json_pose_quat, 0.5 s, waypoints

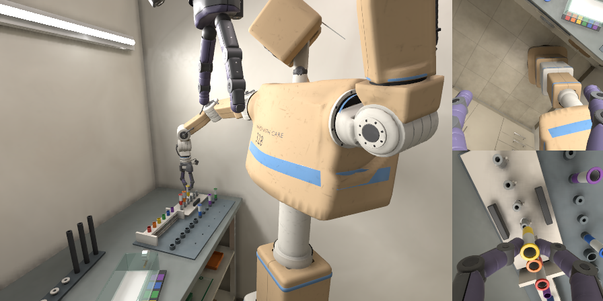R 231 -647 127, -1 2 -100, -47 88 2, 9, tips 0 -11 145, 0 14 146. L 329 243 634, 0 0 -100, 0 -100 0, 126, tips 0 75 146, 0 -74 147. Base. Camera 430 564 646, -32 -91 -25, -94 33 -1
{"right": {"position": [0.231, -0.647, 0.127], "rotation": [0.001, 0.244, -0.970, -0.012], "gripper": 0.009, "thumb": [0.000, -0.011, 0.145], "index": [0.000, 0.014, 0.146]}, "left": {"position": [0.329, 0.243, 0.634], "rotation": [0.000, -1.000, 0.000, 0.001], "gripper": 0.126, "thumb": [0.000, 0.075, 0.146], "index": [0.000, -0.074, 0.147]}, "base": [0.000, 0.000, 0.000]}

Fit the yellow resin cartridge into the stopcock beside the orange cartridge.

{"right": {"position": [0.234, -0.650, 0.128], "rotation": [0.000, 0.244, -0.970, -0.008], "gripper": 0.000, "thumb": [0.000, 0.003, 0.138], "index": [0.000, -0.008, 0.135]}, "left": {"position": [0.327, 0.243, 0.634], "rotation": [0.001, -1.000, 0.000, 0.001]}}
